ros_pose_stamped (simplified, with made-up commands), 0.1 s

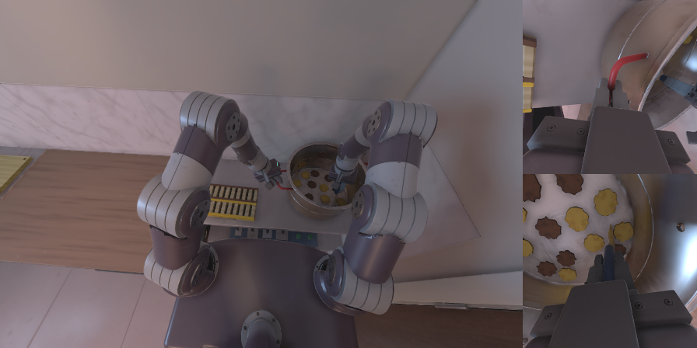R 427 -287 914, -8 -14 -99, -29 -94 16, 18. L 422 -30 947, 11 -49 -86, 16 -85 50, 9. Base. Camera 13 6 1613, 55 5 -84, 9 -100 0
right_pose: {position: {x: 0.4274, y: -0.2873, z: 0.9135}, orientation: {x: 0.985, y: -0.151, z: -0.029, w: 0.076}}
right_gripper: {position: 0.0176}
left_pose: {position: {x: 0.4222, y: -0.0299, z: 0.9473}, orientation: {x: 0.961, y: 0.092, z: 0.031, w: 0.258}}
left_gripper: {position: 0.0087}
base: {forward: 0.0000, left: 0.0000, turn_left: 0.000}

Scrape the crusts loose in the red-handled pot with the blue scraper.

right_pose: {position: {x: 0.4394, y: -0.2832, z: 0.9289}, orientation: {x: 0.991, y: -0.109, z: -0.025, w: 0.077}}
right_gripper: {position: 0.0000}
left_pose: {position: {x: 0.4222, y: -0.0302, z: 0.9474}, orientation: {x: 0.961, y: 0.093, z: 0.030, w: 0.258}}
left_gripper: {position: 0.0000}
base: {forward: -0.0001, left: -0.0001, turn_left: 0.000}
